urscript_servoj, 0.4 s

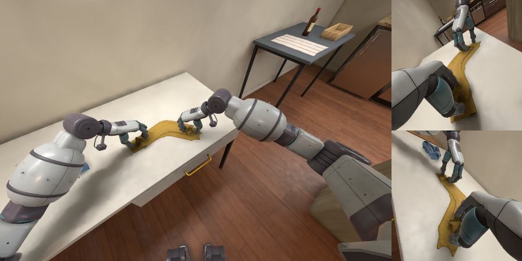R joints 68 37 -59 108 68 -60 -15, 635 6 169, 1 6 -100, 32 95 6, 51, tips 21 22 153, 29 93 155, 6 93 155. L joints 27 45 -6 120 61 -71 -19, 584 274 168, 4 -4 -100, -70 71 -6, 50, tips 22 -23 153, 30 -94 154, 6 -93 155. Torso joints 478. Base. Camera 192 -4 748, 60 -3 -80, -5 -100 0
servoj([1.1917, 0.6530, -1.0319, 1.8791, 1.1798, -1.0544, -0.2665]) # right
rq_move(147) # right
set_thumb([0.021, 0.022, 0.153]) # right
set_index([0.029, 0.093, 0.155]) # right
set_middle([0.006, 0.093, 0.155]) # right
servoj([0.4641, 0.7781, -0.1126, 2.0885, 1.0717, -1.2427, -0.3342]) # left
rq_move(147) # left
set_thumb([0.022, -0.023, 0.153]) # left
set_index([0.030, -0.094, 0.154]) # left
set_middle([0.006, -0.093, 0.155]) # left
set_torso([0.478])
set_base([0.000, 0.000, 0.0000])

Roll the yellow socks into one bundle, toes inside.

servoj([1.1851, 0.6662, -1.0275, 1.8919, 1.1771, -1.0519, -0.2595]) # right
set_thumb([0.021, 0.022, 0.154]) # right
set_index([0.029, 0.094, 0.155]) # right
servoj([0.4500, 0.7865, -0.1005, 2.0908, 1.0823, -1.2378, -0.3420]) # left
rq_move(148) # left
set_thumb([0.021, -0.023, 0.153]) # left
set_middle([0.006, -0.094, 0.155]) # left
set_base([0.000, 0.000, 0.0001])
